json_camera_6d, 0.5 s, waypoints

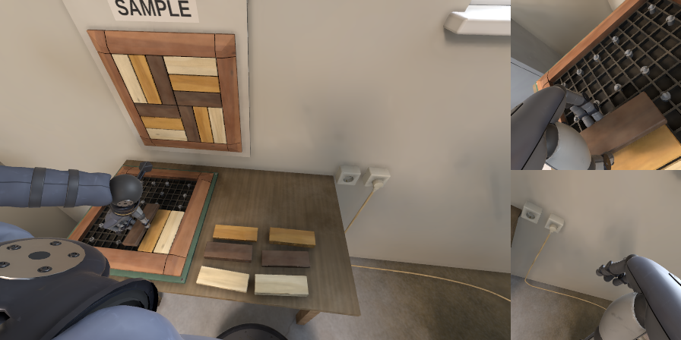R 464 129 249, 0 68 73, 41 -67 62, 96, tips 15 -12 123, 21 106 124, 4 106 125, -13 107 122, -28 104 102. L -364 170 646, 18 68 71, 97 -2 -23, 41, tips 15 -19 124, 23 -75 125, 6 -75 125, -10 -43 56, -22 -42 50. Base. Head 24 47. Camera 656, 0 -68 -73
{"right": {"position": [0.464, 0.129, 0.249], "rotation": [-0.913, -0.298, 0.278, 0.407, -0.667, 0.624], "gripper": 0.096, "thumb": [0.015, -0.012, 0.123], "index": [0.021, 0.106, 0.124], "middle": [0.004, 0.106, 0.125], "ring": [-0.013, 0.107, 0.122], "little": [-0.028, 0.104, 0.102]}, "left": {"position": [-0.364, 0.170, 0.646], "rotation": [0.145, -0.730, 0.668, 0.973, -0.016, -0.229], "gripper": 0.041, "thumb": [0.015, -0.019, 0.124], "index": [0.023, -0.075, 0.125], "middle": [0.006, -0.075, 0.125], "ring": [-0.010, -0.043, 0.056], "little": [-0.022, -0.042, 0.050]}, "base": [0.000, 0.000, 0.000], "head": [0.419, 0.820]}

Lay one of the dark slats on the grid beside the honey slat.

{"right": {"position": [0.464, 0.129, 0.249], "rotation": [-0.913, -0.297, 0.278, 0.407, -0.667, 0.624], "gripper": 0.096, "thumb": [0.015, -0.012, 0.123], "index": [0.021, 0.106, 0.124], "middle": [0.004, 0.106, 0.125], "ring": [-0.013, 0.107, 0.122], "little": [-0.028, 0.104, 0.102]}, "left": {"position": [-0.376, 0.172, 0.643], "rotation": [0.110, -0.731, 0.674, 0.977, -0.046, -0.209], "gripper": 0.026, "thumb": [0.017, -0.048, 0.116], "index": [0.022, -0.059, 0.122], "middle": [0.005, -0.060, 0.121], "ring": [-0.010, -0.043, 0.056], "little": [-0.022, -0.042, 0.050]}, "base": [0.000, 0.000, 0.000], "head": [0.419, 0.820]}
